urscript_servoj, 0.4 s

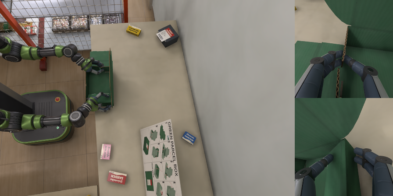R joints 5 4 93 71 -61 61, 655 -132 857, 74 25 -62, -1 -92 -39, 47, tips 0 -33 144, 12 31 146, -12 31 146. L joints -6 0 99 46 -56 64, 635 108 842, 78 -2 -63, -2 -100 0, 0, tips 0 6 145, 12 -8 146, -12 -9 146. Torso joints 596. Base. Camera 749 -535 2103, 12 30 -95, 99 -14 8
servoj([0.0793, 0.0677, 1.6188, 1.2393, -1.0637, 1.0593]) # right
rq_move(160) # right
set_thumb([0.000, -0.033, 0.144]) # right
set_index([0.012, 0.031, 0.146]) # right
set_middle([-0.012, 0.031, 0.146]) # right
servoj([-0.0995, 0.0033, 1.7327, 0.8006, -0.9763, 1.1130]) # left
rq_move(255) # left
set_thumb([0.000, 0.006, 0.145]) # left
set_index([0.012, -0.008, 0.146]) # left
set_middle([-0.012, -0.009, 0.146]) # left
set_torso([0.596])
set_base([0.000, 0.000, 0.0000])

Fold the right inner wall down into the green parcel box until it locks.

servoj([0.0293, 0.0618, 1.6516, 1.0359, -1.0284, 1.0764]) # right
rq_move(184) # right
set_thumb([0.000, -0.026, 0.144]) # right
set_index([0.012, 0.026, 0.146]) # right
set_middle([-0.012, 0.026, 0.146]) # right
servoj([-0.0995, 0.0039, 1.7319, 0.8011, -0.9773, 1.1121]) # left
set_thumb([0.000, -0.013, 0.135]) # left
set_index([0.012, 0.010, 0.137]) # left
set_middle([-0.012, 0.005, 0.140]) # left
set_base([0.000, 0.000, -0.0001])
